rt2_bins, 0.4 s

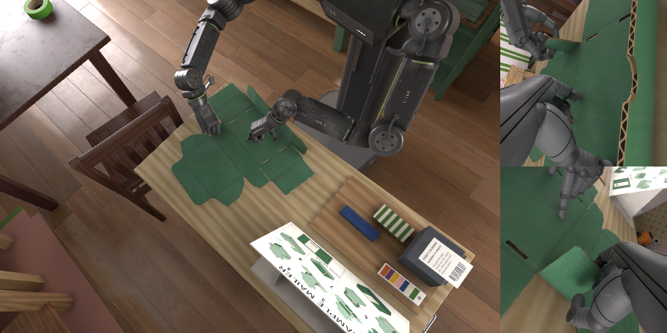R 588 -148 30, 16 -2 -99, 10 99 0, 9, tips 15 24 91, 15 56 92, 5 36 62, -9 34 55, -18 33 50. L 485 -2 12, 22 22 -95, -70 72 1, 58, tips 13 8 102, 15 -89 104, 5 -37 62, -8 -33 56, -18 -33 50. Base. Camera 779 454 1071, -17 -36 -92, -75 65 -11

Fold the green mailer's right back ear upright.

0 128 127 128 128 129 128 232 128 128 128 128 129 129 128 128 128 128 128 128 128 128 128 140 103 134 128 128 128 70 126 130 129 125 126 128 128 128 128 128 128 128 128 128 128 128 128 128
